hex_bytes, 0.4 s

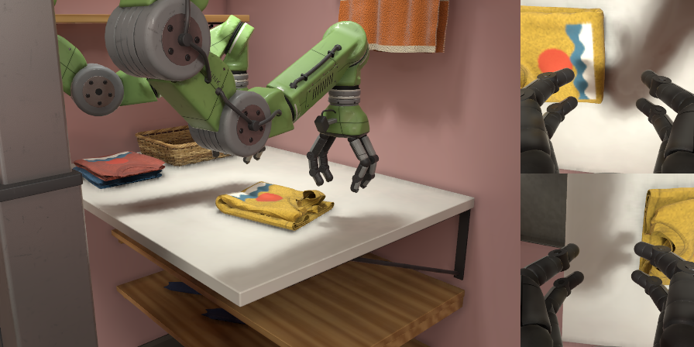R 156 293 989, 0 100 -1, -80 0 60, 59, tips 18 -38 146, 18 37 146, -18 37 147, -18 -37 147. L -57 278 1162, 0 100 1, -80 -1 60, 72, tips 18 44 147, 18 -44 147, -18 -44 146, -18 44 147. Base. Camera 1193, 0 27 96, 100 1 0

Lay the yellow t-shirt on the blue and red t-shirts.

7F483B8028008008009D080083F7FA8007CD7F58007C27F980084B7F58057B787283980781B9828007807F48008897F480088B7F48007777F4800800800
